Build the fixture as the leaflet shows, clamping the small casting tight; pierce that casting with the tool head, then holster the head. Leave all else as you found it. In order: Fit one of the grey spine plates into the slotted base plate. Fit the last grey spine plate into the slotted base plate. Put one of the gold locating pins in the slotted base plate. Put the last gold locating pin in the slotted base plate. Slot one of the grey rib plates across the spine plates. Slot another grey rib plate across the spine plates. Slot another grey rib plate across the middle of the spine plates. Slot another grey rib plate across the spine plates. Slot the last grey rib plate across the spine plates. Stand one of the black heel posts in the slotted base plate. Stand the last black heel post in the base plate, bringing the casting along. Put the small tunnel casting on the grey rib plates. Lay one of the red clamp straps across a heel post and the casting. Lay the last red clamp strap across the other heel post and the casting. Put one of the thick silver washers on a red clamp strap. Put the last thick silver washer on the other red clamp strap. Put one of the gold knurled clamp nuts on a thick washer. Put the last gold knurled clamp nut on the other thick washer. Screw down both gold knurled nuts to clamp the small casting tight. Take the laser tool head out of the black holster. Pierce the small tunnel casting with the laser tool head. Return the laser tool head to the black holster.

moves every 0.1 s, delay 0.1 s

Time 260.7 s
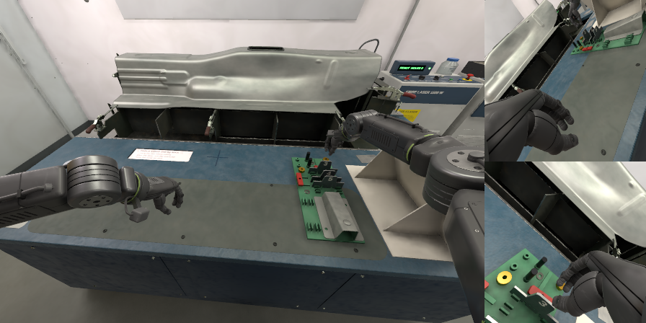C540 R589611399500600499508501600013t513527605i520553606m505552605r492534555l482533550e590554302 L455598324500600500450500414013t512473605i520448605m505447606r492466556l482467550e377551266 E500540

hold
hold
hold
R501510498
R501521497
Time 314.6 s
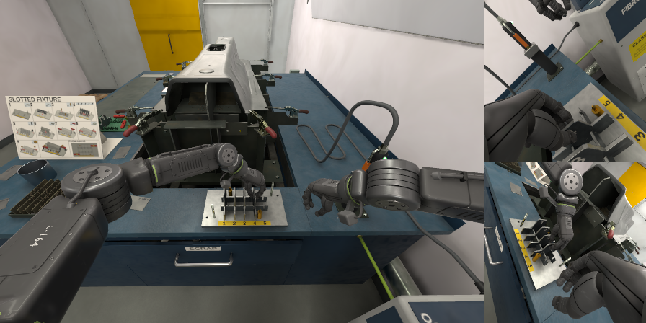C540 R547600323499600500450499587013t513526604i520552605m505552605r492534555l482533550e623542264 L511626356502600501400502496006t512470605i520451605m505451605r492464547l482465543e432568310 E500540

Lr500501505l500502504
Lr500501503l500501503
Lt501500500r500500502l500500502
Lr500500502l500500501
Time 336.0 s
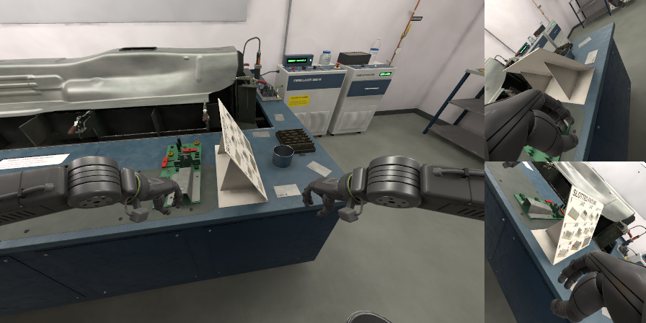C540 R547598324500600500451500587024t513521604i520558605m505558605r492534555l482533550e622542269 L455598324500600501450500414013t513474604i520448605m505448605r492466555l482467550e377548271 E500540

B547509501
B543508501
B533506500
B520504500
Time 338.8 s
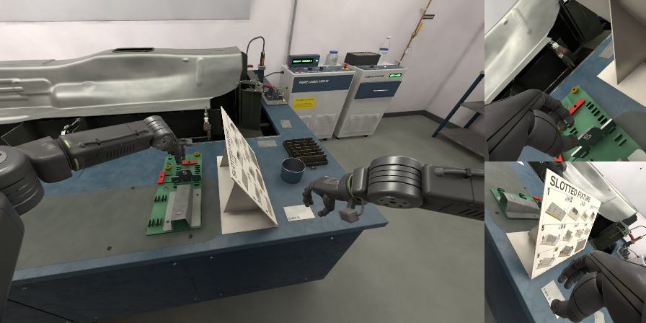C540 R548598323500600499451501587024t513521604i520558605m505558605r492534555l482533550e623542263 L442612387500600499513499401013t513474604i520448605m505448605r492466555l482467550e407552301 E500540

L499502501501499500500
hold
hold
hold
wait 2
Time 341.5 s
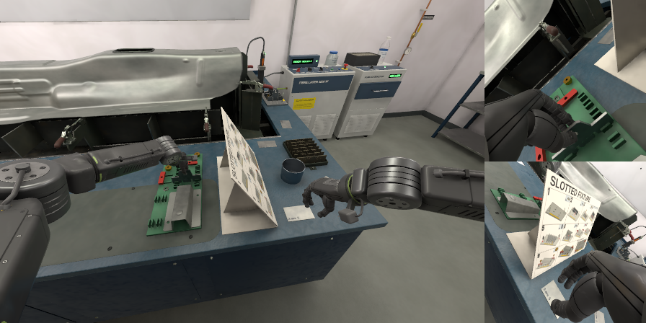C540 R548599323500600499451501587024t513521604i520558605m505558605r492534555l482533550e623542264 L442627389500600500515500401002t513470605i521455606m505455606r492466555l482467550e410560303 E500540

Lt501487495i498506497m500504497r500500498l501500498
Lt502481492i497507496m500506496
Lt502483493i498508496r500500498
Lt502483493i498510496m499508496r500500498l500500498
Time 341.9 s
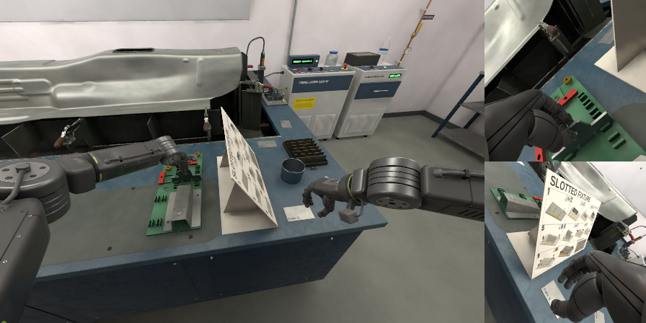C540 R548599323500600499451501587024t513521604i520558605m505558605r492534555l482533550e623542264 L442628389500600500515500401000t513468604i520455606m505455605r492466553l482467548e410560303 E500540

Lr500500498
Lr500500498l500500498
hold
Lr500500498l501499498
R499500500 L500491499
R498500501 L500478499r499500498l500499498
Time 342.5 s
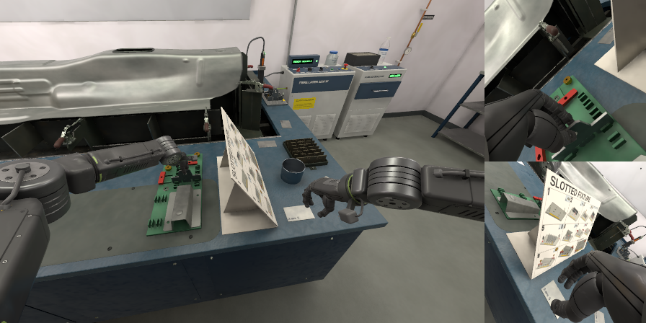C540 R548599323500600499451501587024t513521604i520558605m505558605r492534555l482533550e623542264 L442628389500600500515500401000t513468604i521456606m505455605r492466550l483466545e410560303 E500540

R497499501501499500500 L500462499
R498499500 L500451498
L500445497r500499499l500499499e495474497
L500444495500501500500e495472496
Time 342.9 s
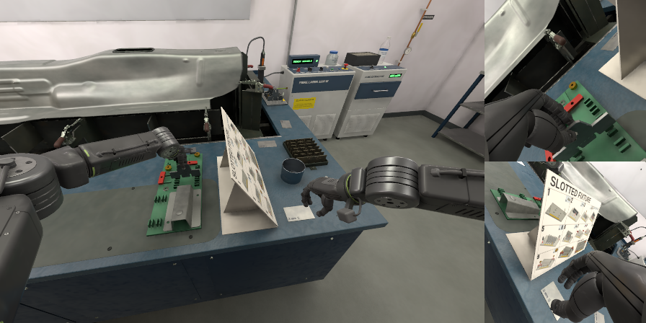C540 R547599323500600500450500587024t513521604i520558605m505558605r492534555l482533550e622542264 L442615389500600500516500401000t513468604i521456606m505455605r491466548l482466543e408553301 E500540

L502450485500504500500
L505461469500509500500
L509475452500514500500r500499499
L511487440499518500500
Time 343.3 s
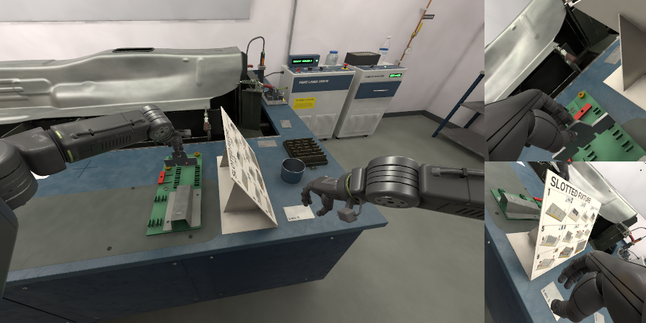C540 R547599323500600500450500587024t513521604i520558605m505558605r492534555l482533550e622542264 L443599383500600501509501400000t513468604i521456606m505455605r492465548l482465543e400545295 E500540

L512495435499520499500e464497466
L513500433499520499500e467500466
L513501432499520499500t503483493i496510495e470502466
L513501432499520500500e472505466
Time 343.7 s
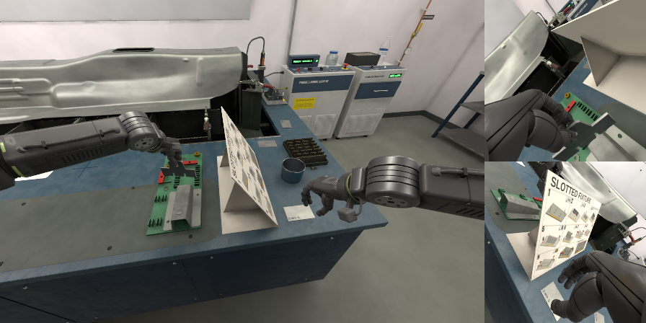C540 R547599323500600500450500587024t513521604i520558605m505558605r492534555l482533550e623542264 L447597362500600501487501401000t513468604i521456606m505455605r492464547l482465543e389545284 E500540

L513500432499521500500e476505467
L513501432498521500500e477505466
L513501434498520500500e482505469
L513501438498519499500e483506470
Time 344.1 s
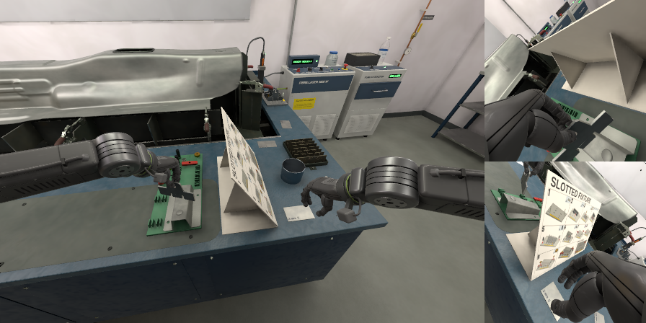C540 R547599323500600500450500587024t513521604i520558605m505558605r492534555l482533550e623542265 L451598339500600501464501407000t513468604i518455605m504456605r492464547l482465543e380547272 E500540

L510501452499515499500e487505476
L506500471
hold
hold
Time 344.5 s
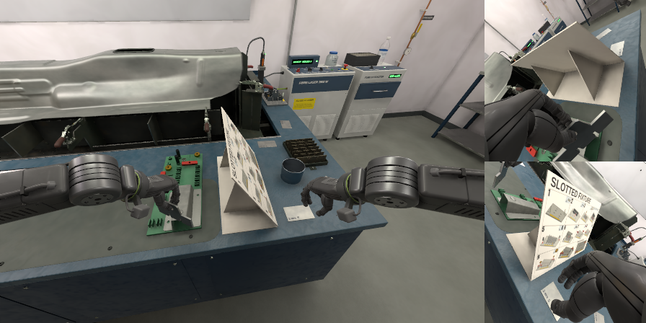C540 R547599324500600500450500587024t513521604i520558605m505558605r492534555l482533550e623542265 L454599325500600501450501413000t513468604i518455605m504456605r492464547l482465543e377549267 E500540

hold
hold
R500499499
Lt502483493i499511496m500506497 B495505499
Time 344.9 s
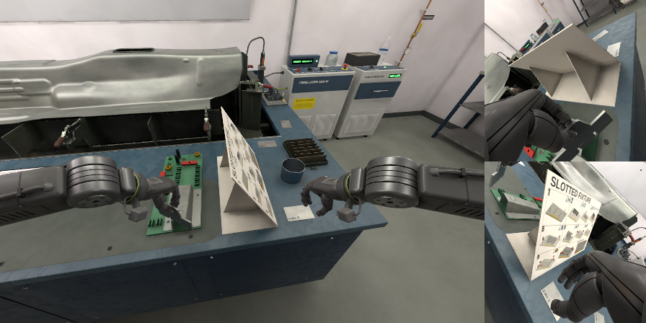C540 R547599323500600500450500587024t513521604i520558605m505558605r492534555l482533550e622542265 L455599324501600500450500414000t513468604i518455605m504456605r492464547l482465543e377549266 E500540

B487513497
B479523494
L496498495 B471531492
B464538490
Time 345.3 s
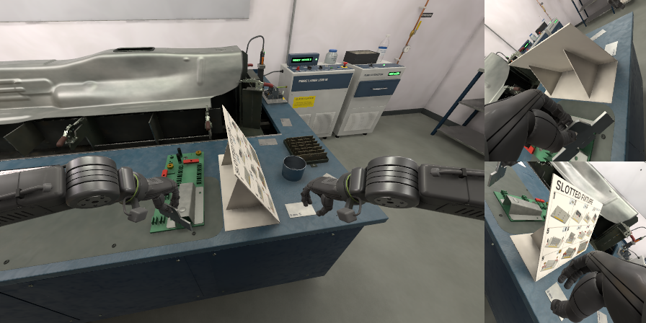C540 R546599323500600500450500587024t513521604i520558605m505558605r492534555l482533550e619542262 L454599324500600500450500414000t513468604i519455606m505455605r492464547l482465543e374549263 E500540

B460543489
B458546488
B457547488
B457546488
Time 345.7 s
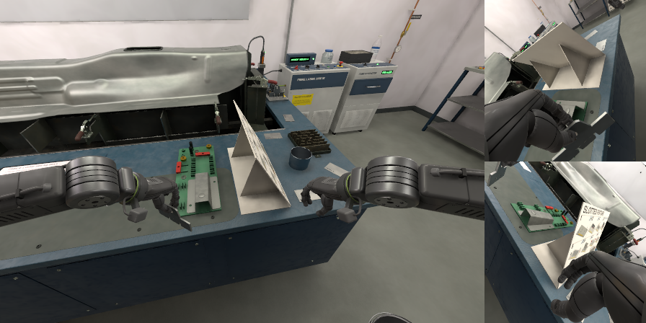C540 R547599323500600500450500587024t513521604i520558605m505558605r492534555l482533550e622542265 L454599324501600500450500414000t513468604i519455606m505455605r492464547l482465543e377549266 E500540

B460542489
B466537491
B472530493
B480521494
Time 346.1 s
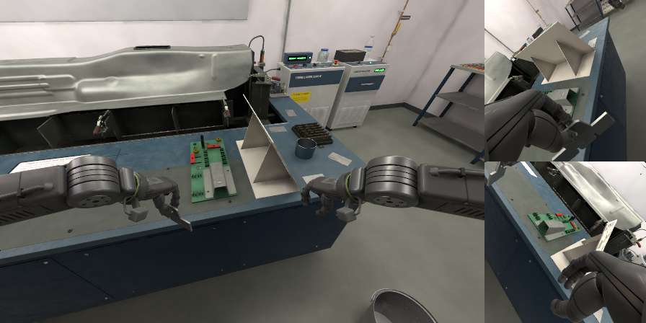C540 R547599324500600500450500587024t513521604i520558605m505558605r492534555l482533550e622542265 L455599325501600500450501414000t513468604i519455606m505455605r492464547l482465543e377549266 E500540

B489512496
B498505500
B507506507
B516514514
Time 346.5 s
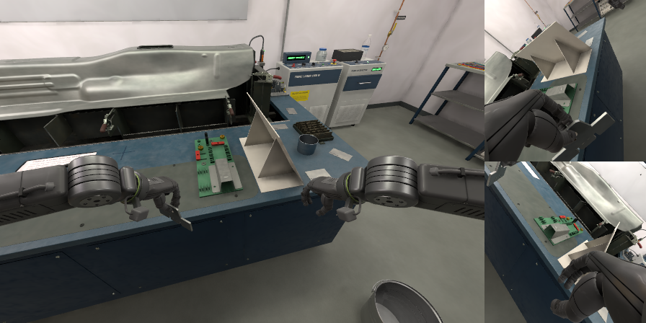C540 R547599324500600500450500587024t513521604i520558605m505558605r492534555l482533550e622542267 L455599325501600500450501414000t513468604i519455606m505455605r492464547l482465543e377549268 E500540

B525523522
B532531529
B538537534
B542541538
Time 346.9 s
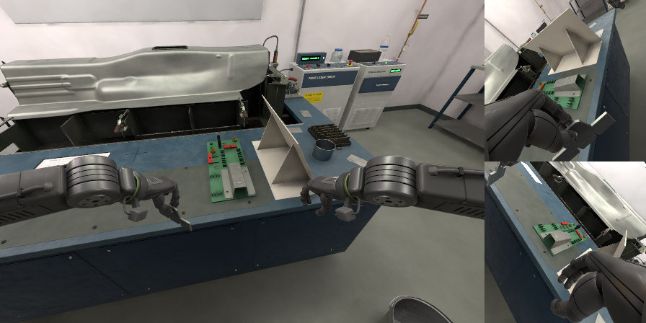C540 R546599324500600500450500587024t513521604i520558605m505558605r492534555l482533550e619542270 L454599325501600500450500414000t513468604i519455606m505455605r492464547l482465543e374549267 E500540

B545544541
B546546543
B546546543
B545544541
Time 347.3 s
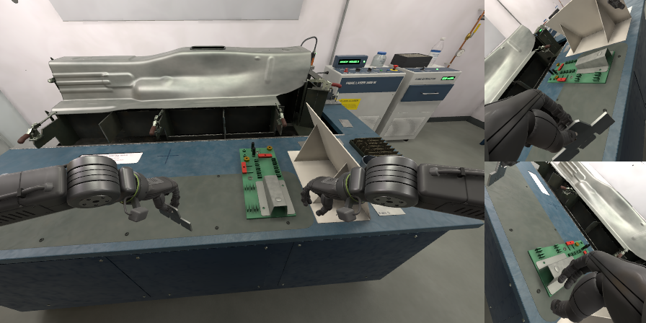C540 R547599324500600500450500587024t513521604i520558605m505558605r492534555l482533550e619542269 L454599324501600500450500414000t513468604i519455606m505455605r492464547l482465543e374549266 E500540

B541540538
B536535533
B530528527
B522521520
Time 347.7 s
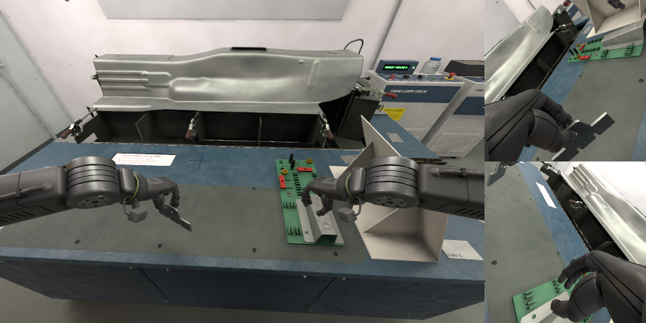C540 R547599323500600500450500587024t513521604i520558605m505558605r492534555l482533550e622542266 L455599324501600500450500414000t513468604i519455606m505455605r492464547l482465543e376548265 E500540

B513513512
hold
hold
hold
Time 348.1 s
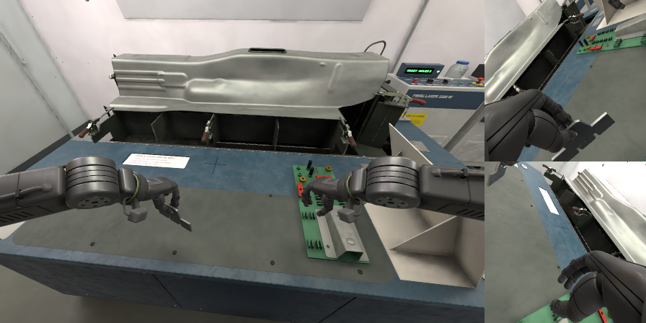C540 R547599323500600500450500587024t513521604i520558605m505558605r492534555l482533550e624542264 L455599324501600500450500414000t513468604i519455606m505455605r492464547l482465543e378548265 E500540

hold
hold
Lt501484493
hold
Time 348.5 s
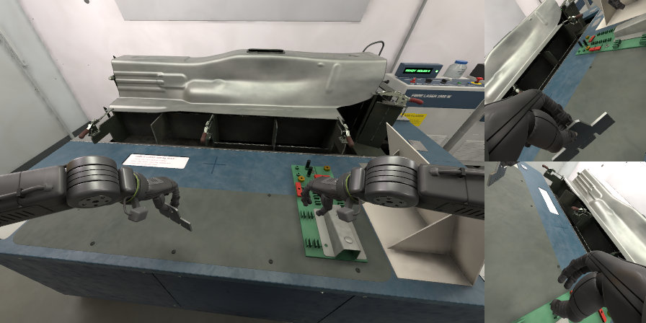C540 R547599324500600500450500587024t513521604i520558605m505558605r492534555l482533550e622542265 L455599324501600500450500414000t513468604i519455606m505455605r492464547l482465543e377549266 E500540

hold
R507502516500504500500
R513504535500509500500
R519507551500513500500
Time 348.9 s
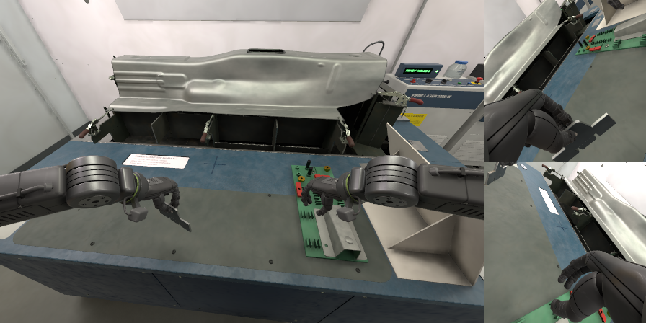C540 R548599327500600500452500588024t513521604i520558605m505558605r492534555l482533550e621542267 L454599324501600500450500414000t512468604i519456606m505455605r492464547l482465543e377549266 E500540

R522508558500514500500e486496525
R523508561501515500500e483496528
R524507562501515500500e481496529
R524507562501516500500e478498531
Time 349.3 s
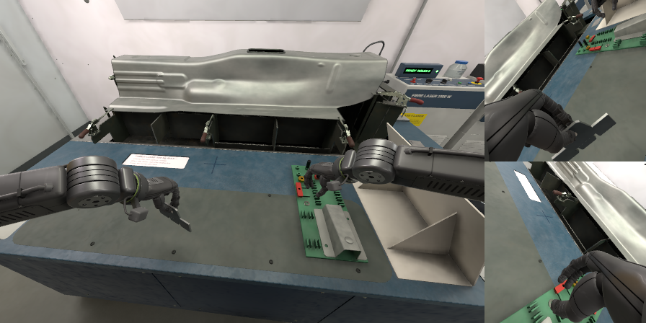C540 R555602346500600499467501595024t513521604i520558605m505558605r492534555l482533550e616540276 L454599324501600500450500414000t512468604i519456606m505455605r492464547l482465543e377549266 E500540

R524507563501516500500e476500532
R524508563501516499500e472503535
R524508563502516499500e470506535
R524508563502516499500e467510535
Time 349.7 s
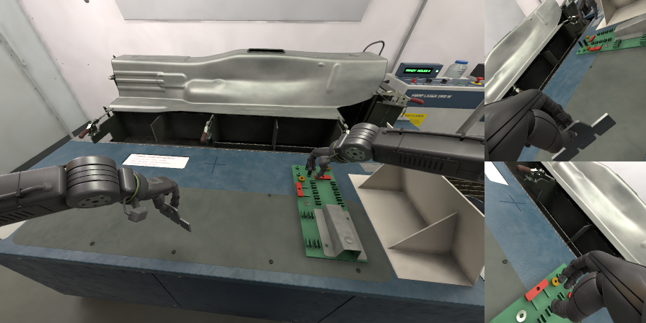C540 R564605368500600498485502599024t513521604i520558605m505558605r492534555l482533550e608541287 L454599324501600500450500414000t512468604i519456606m505455605r492464547l482465543e377549266 E500540

R524509562502516500500e463514536
R523513559502515500500
R520519553502513499500
R513526537502509499500
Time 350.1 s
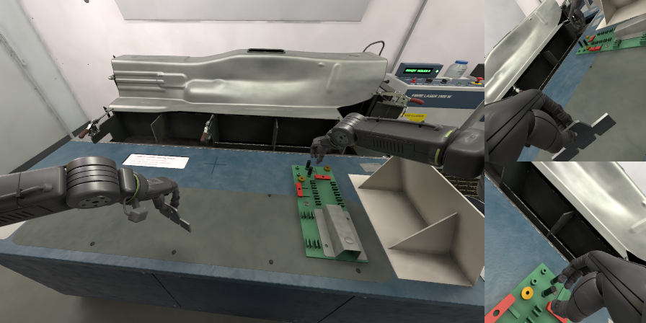C540 R572609389499600499503501600024t513521604i520558605m505558605r492534555l482533550e595547298 L455599324501600500450500414000t512468604i519456606m505455605r492464547l482465543e377549266 E500540

R507531519501506499500
R503523506
R502513501
hold
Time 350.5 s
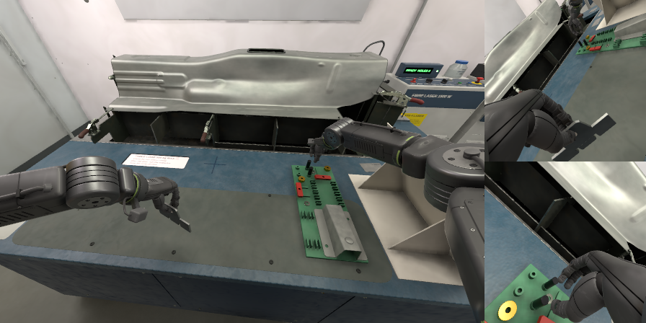C540 R575618396500600499510501600024t513521604i520558605m505558605r492534555l482533550e589553302 L455599324501600500450500414000t512468604i519456606m505455605r492464547l482465543e377549266 E500540

R500501499501500500500
hold
hold
R500510498
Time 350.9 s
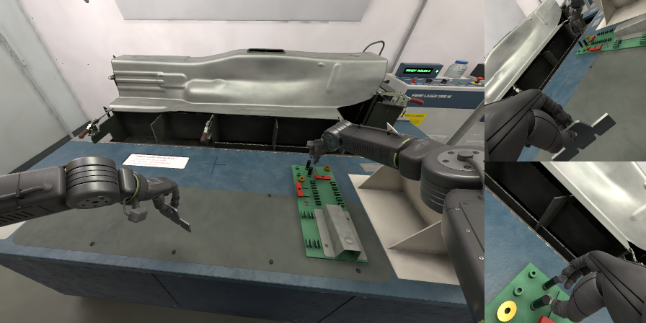C540 R575619396500600500510500600024t513521604i520558605m505558605r492534555l482533550e589554302 L455599324501600500450500414000t512468604i519456606m505455605r492464547l482465543e377549266 E500540

R500521498
R500527498 Lt503484494
R500526499
R500523499
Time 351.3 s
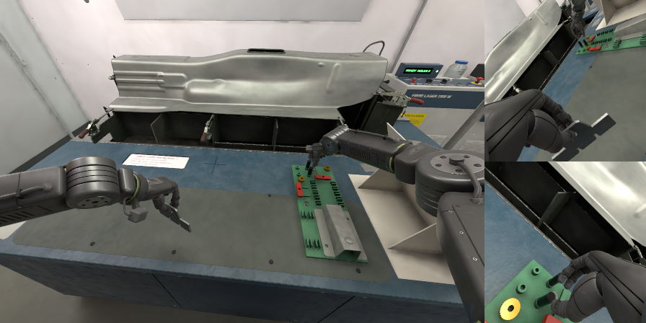C540 R575625396500600500510500600024t513521604i520558605m505558605r492534555l482533550e588558303 L455599324501600500450500414000t512468604i519456606m505455605r492464547l482465543e377549266 E500540

R500521499e490512503
R500514498
hold
hold
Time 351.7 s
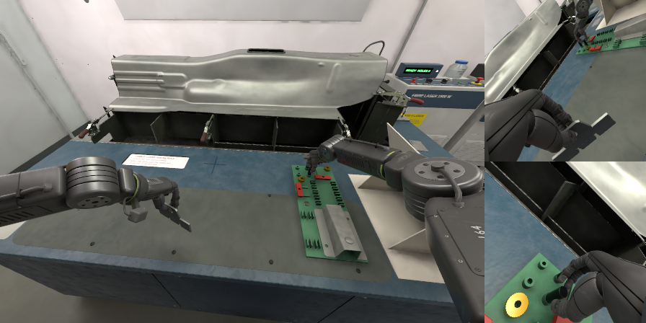C540 R575632396500600500510500600024t513521604i520558605m505558605r492534555l482533550e586561304 L455599324501600500450500414000t513468604i519456606m505455605r492464547l482465543e377549266 E500540

hold
hold
Rt500504500i500496500m500495500
hold
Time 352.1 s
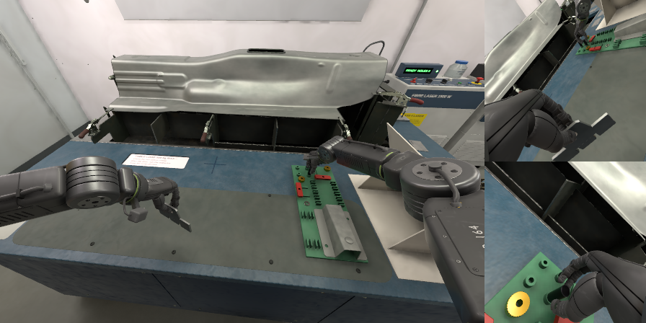C540 R575632396500600500510500600022t513522604i520557605m505557605r492534555l482533550e586561304 L455599324501600500450500414000t513468604i519456606m505455605r492464547l482465543e377549266 E500540

Rt500504500i500496500m500495500
Rt500503500i500496500m500495500
Rt500503500i500496500m500495500
Rt500503500i500496500m500495500
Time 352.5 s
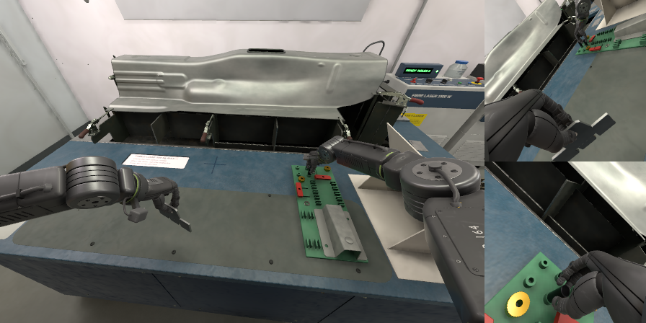C540 R575632396500600500510500600013t513526604i520552605m505551606r492534555l482533550e586561304 L455599324501600500450500414000t513468604i519456606m505455605r492464547l482465543e377549266 E500540

Rt500498500i500496500m500500499
Ri500496500m500501499
Ri499495500
hold
